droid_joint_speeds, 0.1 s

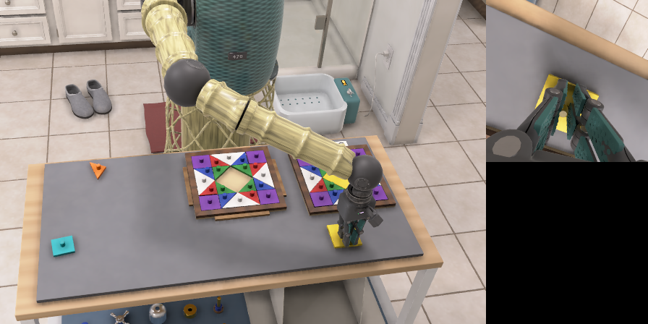R joints 100 2 68 70 107 73 -123, 824 199 880, 1 0 -100, 13 -99 0, 12. Torso joints 615. Base. Camera 1800 -341 2124, -71 17 -68, 18 98 6

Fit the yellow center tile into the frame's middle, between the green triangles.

[0.15, 0.14, 0.03, 0.24, 0.06, 0.05, 0.29, 1.00, 0.000, 0.000, 0.000, 0.00]
